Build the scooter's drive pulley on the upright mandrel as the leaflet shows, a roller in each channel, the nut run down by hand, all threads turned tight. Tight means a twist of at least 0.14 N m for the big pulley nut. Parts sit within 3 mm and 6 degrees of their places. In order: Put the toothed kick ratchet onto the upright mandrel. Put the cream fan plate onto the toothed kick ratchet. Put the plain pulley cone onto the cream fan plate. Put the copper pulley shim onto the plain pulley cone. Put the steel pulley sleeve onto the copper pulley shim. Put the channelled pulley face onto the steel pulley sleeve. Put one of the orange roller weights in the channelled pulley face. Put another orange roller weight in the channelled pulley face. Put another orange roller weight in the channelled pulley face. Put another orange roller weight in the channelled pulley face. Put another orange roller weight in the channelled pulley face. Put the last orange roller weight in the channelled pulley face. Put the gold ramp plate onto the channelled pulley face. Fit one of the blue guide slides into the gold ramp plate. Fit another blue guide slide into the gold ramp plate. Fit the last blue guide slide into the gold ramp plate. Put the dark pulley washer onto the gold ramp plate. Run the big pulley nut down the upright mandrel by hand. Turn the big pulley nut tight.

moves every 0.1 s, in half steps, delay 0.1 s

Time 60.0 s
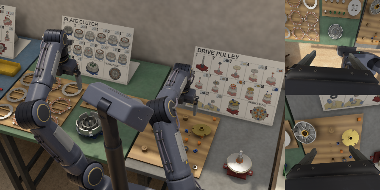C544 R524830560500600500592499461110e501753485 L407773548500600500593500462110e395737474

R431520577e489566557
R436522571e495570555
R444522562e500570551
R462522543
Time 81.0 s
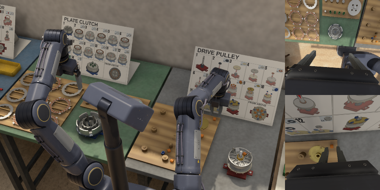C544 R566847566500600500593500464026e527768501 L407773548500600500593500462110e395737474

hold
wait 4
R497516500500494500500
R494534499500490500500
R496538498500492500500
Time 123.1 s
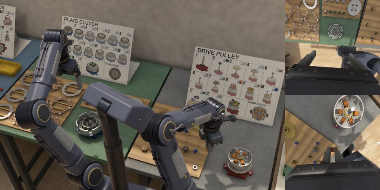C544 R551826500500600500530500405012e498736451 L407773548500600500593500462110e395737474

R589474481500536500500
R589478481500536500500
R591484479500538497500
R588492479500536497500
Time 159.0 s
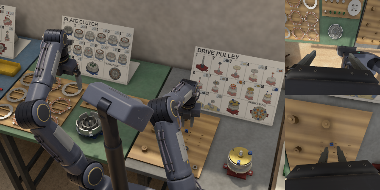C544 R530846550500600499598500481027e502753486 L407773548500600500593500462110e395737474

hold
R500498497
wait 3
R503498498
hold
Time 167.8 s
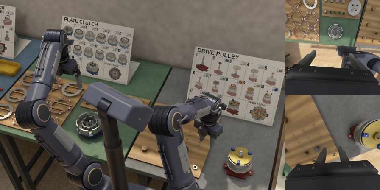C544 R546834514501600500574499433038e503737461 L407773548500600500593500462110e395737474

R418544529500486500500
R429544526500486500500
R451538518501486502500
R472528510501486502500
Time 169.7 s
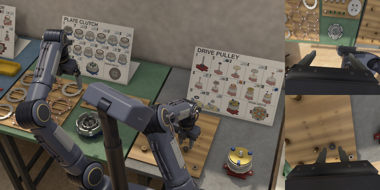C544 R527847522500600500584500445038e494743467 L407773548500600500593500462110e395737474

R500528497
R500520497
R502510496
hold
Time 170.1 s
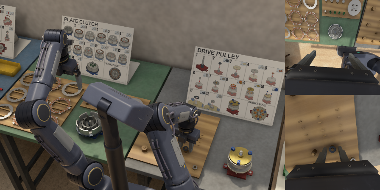C544 R527853522500600500584500446038e495744470 L407773548500600500593500462110e395737474

hold
R500498497501500502462
hold
hold
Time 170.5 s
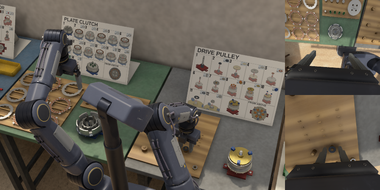C544 R527853522500600500584500446038e495744470 L407773548500600500593500462110e395737474

R502500499
hold
hold
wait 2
R502484499
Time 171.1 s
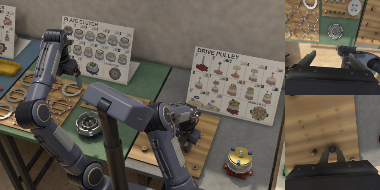C544 R527853522499600500584500446023e495744470 L407773548500600500593500462110e395737474

R505466496e492492481
R521450488
R538444477
R561444467
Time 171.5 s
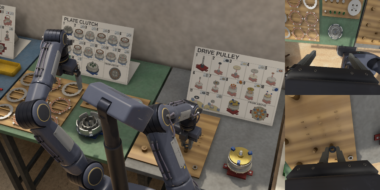C544 R529847521500600500584500446023e495742467 L407773548500600500593500462110e395737474

R576448460
R588454456
R589458455e543482474
R589460455
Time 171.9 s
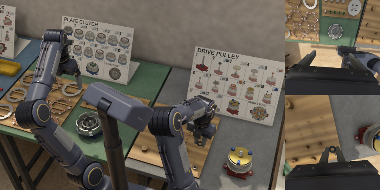C544 R543836514499600500584501446023e505736459 L407773548500600500593500462110e395737474

R589464455
R589468455
R591470454
R585474456e540496489
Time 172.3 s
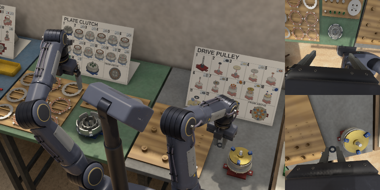C544 R562828504499600500584501446023e515734453 L407773548500600500593500462110e395737474

R576482460
R558494470
R538504480
R518506491
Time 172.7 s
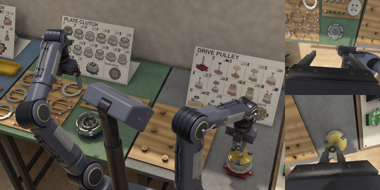C544 R578824496499600500584501446023e523733452 L407773548500600500593500462110e395737474

hold
hold
hold
hold
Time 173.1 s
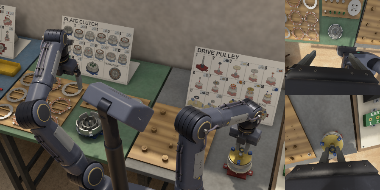C544 R580825495499600500584500446023e525733452 L407773548500600500593500462110e395737474

hold
R498498497
hold
R499500498
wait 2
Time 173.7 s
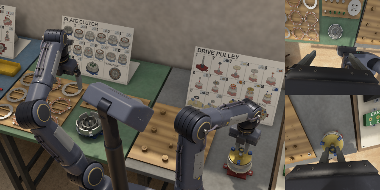C544 R580825495499600500584501446023e524733452 L407773548500600500593500462110e395737474

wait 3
R500504497
R499510496
R498518497
R499524498
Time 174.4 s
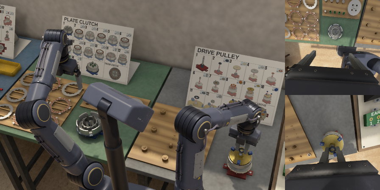C544 R580826495499600500584501446023e525733452 L407773548500600500593500462110e395737474

R500526497
R500522497
hold
hold
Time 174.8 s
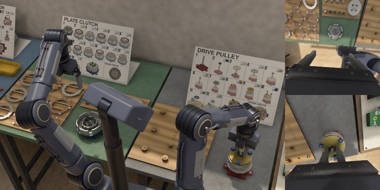C544 R580832495499600500584500446023e526734455 L407773548500600500593500462110e395737474

hold
R499502498500500500510
R499502498500500500509
hold
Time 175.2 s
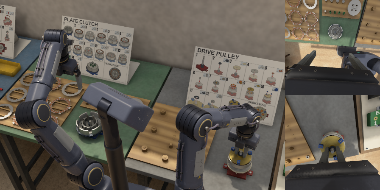C544 R580832495499600500584501446023e526734455 L407773548500600500593500462110e395737474

hold
hold
R500498497
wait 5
R500488497
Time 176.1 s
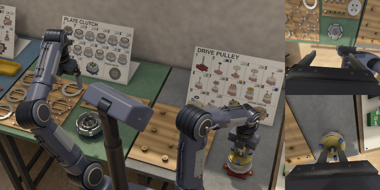C544 R580832495499600500584501446032e526734455 L407773548500600500593500462110e395737474

R500476497500498500500
R500460497500486500500
R496452498500472500500
R474464500500464500500e495490461
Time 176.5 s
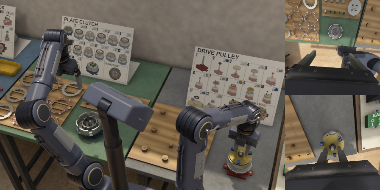C544 R580826495500600500588500452032e526733452 L407773548500600500593500462110e395737474

R450486501500464500500e486492463
R437506501500464500500e487494464
R434518501500462500500e491496469
R437526501500464500500
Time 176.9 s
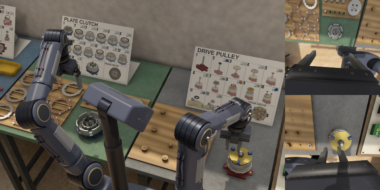C544 R569824496500600500597500477032e524731443 L407773548500600500593500462110e395737474

R437530501500464500500
R437532501500464500500
R437532501500462500500
R437532501500462500500
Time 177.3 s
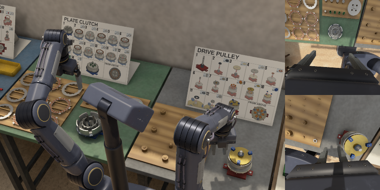C544 R556831497500600500600500504032e523731440 L407773548500600500593500462110e395737474

R440534502501464502500
R440538502501464502500
R444538501500464500500
R450536501500464500500e483502521
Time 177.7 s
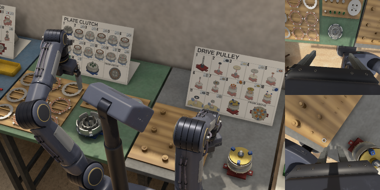C544 R543839498500600500595500531032e522731440 L407773548500600500593500462110e395737474

R457536501501464502500
R469530499501464502500
R482522499501466502500
R492512499500478500500
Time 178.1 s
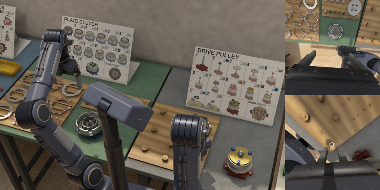C544 R535846498500600500584500555032e519732445 L407773548500600500593500462110e395737474

R499504498500492500500
hold
hold
hold
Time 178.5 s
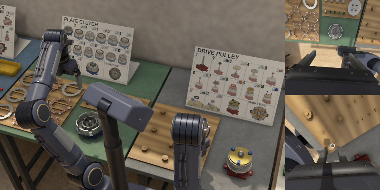C544 R535847498500600500580500560032e520732446 L407773548500600500593500462110e395737474

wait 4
R500516497
R500534497
R500538497
R502532499
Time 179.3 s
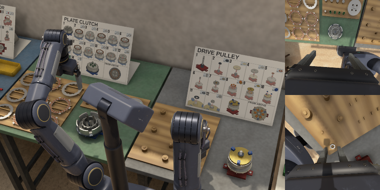C544 R535850498500600500580500560032e520732449 L407773548500600500593500462110e395737474

R500524497
R500516497
hold
hold
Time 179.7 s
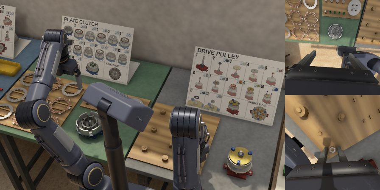C544 R535856498500600500580500560032e519734455 L407773548500600500593500462110e395737474

hold
R500500497500500500468
hold
hold
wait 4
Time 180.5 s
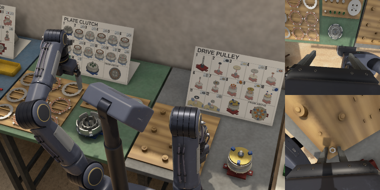C544 R535856498500600500580500560032e519734455 L407773548500600500593500462110e395737474

hold
hold
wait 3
R502482499
R504464499
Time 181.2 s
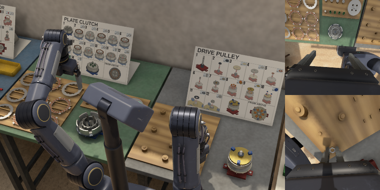C544 R535856498500600500580500560018e519734455 L407773548500600500593500462110e395737474

R518444496500496500500e512486447
R535432496500492500500e524488437
R557426495500490500500e542492437
R573430493500490500500e549496443
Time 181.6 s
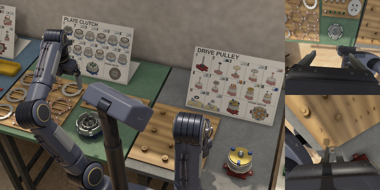C544 R538846498500600500578500562018e522732445 L407773548500600500593500462110e395737474

R583436493500490500500
R589442493499490498500
R595446494499490498500
R596452493499490498500
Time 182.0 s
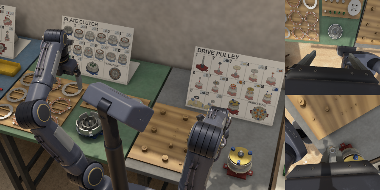C544 R555832497499600500573500568018e533732434 L407773548500600500593500462110e395737474

R593462492502490499500
R585474494502488499500
R563488496500488500500
R543500496499490498500
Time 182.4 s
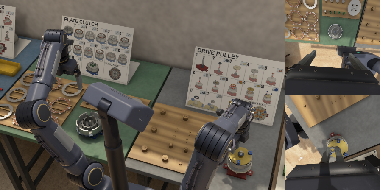C544 R574824496499600500568500574018e538732434 L407773548500600500593500462110e395737474

R520504497
hold
hold
hold
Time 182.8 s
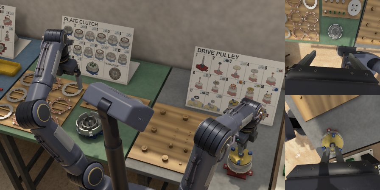C544 R580824495500600500564500577018e538733438 L407773548500600500593500462110e395737474

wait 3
R499508498
R499516498
R500518500e494500518
R500516500e492500516
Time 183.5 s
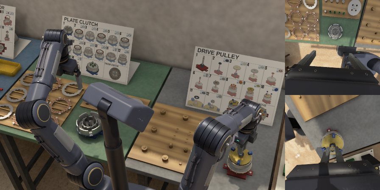C544 R580826495500600500564500577018e538733439 L407773548500600500593500462110e395737474

R500514497e496500511
R499510496e499502506
R500506497e500500503
Re500500503
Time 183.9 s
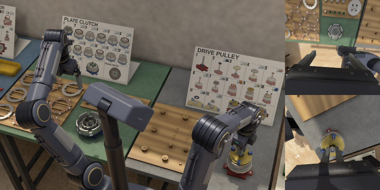C544 R580829496500600500564500577018e537733442 L407773548500600500593500462110e395737474

hold
hold
R500502497500544500500
R500502497500588500500e473500524
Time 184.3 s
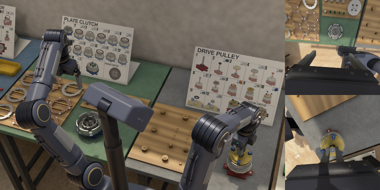C544 R580829496500600500567500574018e537733442 L407773548500600500593500462110e395737474

R500502497500606500500
R500502497500610500500e458502541
R500502497500612500500
R500502497500610500500
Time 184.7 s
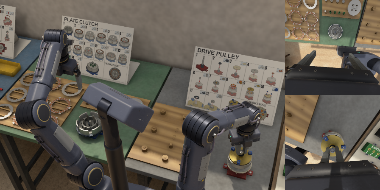C544 R580829495500600500600500507018e530733448 L407773548500600500593500462110e395737474

R500502497500608500500e451512557
R502502499500608500500
R502502499500610500500
R502502499500612500500
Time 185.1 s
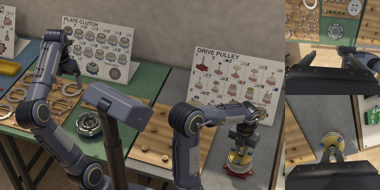C544 R580829496500600500575500434018e520735459 L407773548500600500593500462110e395737474

R502502499500612500500e455532566
R500502497500612500500
R500502497500610500500
R500502497500610500500e467544562
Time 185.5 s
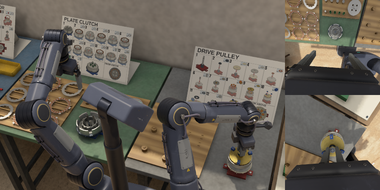C544 R580829496500600500505500400018e512741472 L407773548500600500593500462110e395737474

R500502497500610500500
R500502497500610500500
R500502497500610500500e479552557
R500502497500612500500
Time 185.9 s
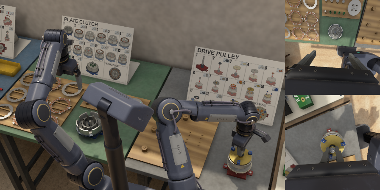C544 R580829496500600500432500426018e505750483 L407773548500600500593500462110e395737474

R500502497500610500500
R500502497500610500500e492554547
R500502497500610500500
R500502497500612500500
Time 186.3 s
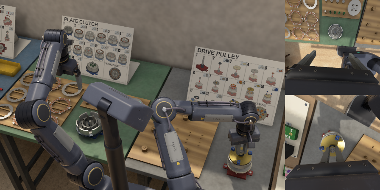C544 R580829496500600500400500497018e502761494 L407773548500600500593500462110e395737474

R500502497500612500500e501556540
R500502497500602500500
R500502497500566500500
R500502497501526502500
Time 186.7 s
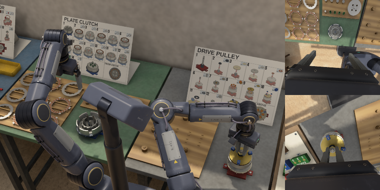C544 R580829496500600500425500566018e502771501 L407773548500600500593500462110e395736474

hold
hold
R500502497500500500510
hold
hold
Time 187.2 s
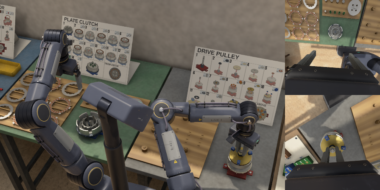C544 R580829496500600500428500569018e502772502 L407773548500600500593500462110e395736474

hold
R500498497500492500500
R499498498500456500500e499484488
R499498498500416500500
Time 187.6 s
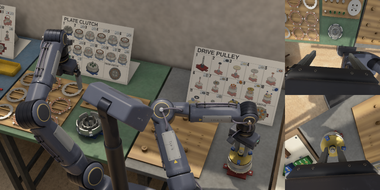C544 R580829495500600500424500565028e502772502 L407773548500600500593500462110e395736474

R500498497500394500500e501454469
R500498497500388500500
R502500499500388500500
R500500497500390500500e508452458
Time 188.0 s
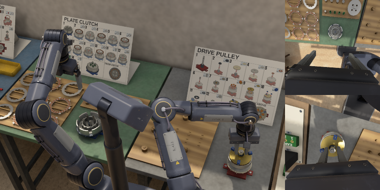C544 R580829496500600500400500495028e502763496 L407773548500600500593500462110e395736474

R500498497500390500500
R500498497500392500500
R502498499500392500500e518454452
R500500497500392500500
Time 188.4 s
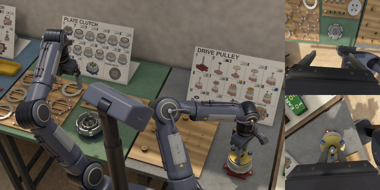C544 R580829495500600500435500424028e505752486 L407773548500600500593500462110e395737474

R500500497500392500500
R500500497500392500500e529460446
R500498500500390500500
R500498497500390500500
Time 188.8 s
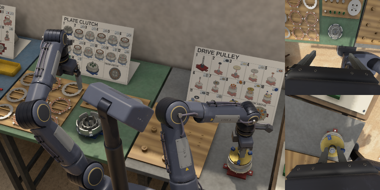C544 R580830495500600500509500400028e510743475 L407773548500600500593500462110e395737474

R500498497500392500500e539470443
R500500497500392500500
R500500500500392500500
R500498497500392500500e545482447
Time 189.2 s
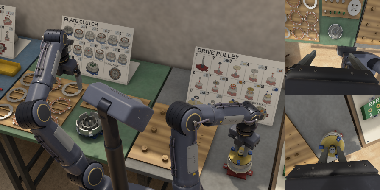C544 R580830496500600500579500438028e518736462 L407773548500600500593500462110e395737474

R500498497500392500500
R499500498500390500500
R500500497500390500500e544494455
R500498497500390500500
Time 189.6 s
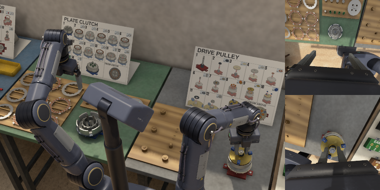C544 R580830496500600500599500514028e529733450 L407773548500600500593500462110e395737474

R499498498500392500500
R500498497500392500500e532502470
R500498497500390500500
R499498498500400500500
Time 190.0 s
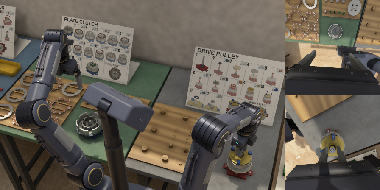C544 R580830495500600500559500581028e537733443 L407773548500600500593500462110e395737474

R499500498501436502500
R499500498
hold
R500498497502500499472
